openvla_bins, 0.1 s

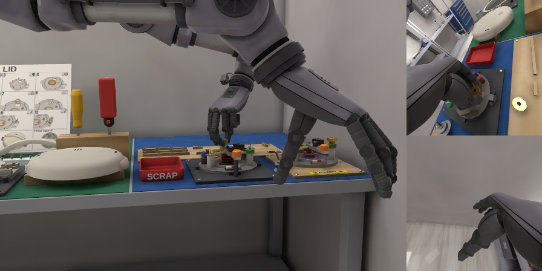R 153 52 508, 1 99 17, 95 4 -30, 96, tips 15 -12 123, 26 105 124, 5 106 125, -16 106 122, -40 102 103. L 49 10 1079, 1 98 18, 65 -15 74, 20, tips 15 -28 124, 22 -63 125, 5 -63 125, -11 -40 62, -27 -38 57. Base. Camera 253, -1 -99 -17

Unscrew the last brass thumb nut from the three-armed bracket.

128 128 128 128 128 128 255 128 128 128 128 128 128 128 128 128 128 128 128 128 128 128 128 128 128 128 87 121 11 128 127 127 128 128 128 128 129 128 128 128 128 128 128 127 128 128 128
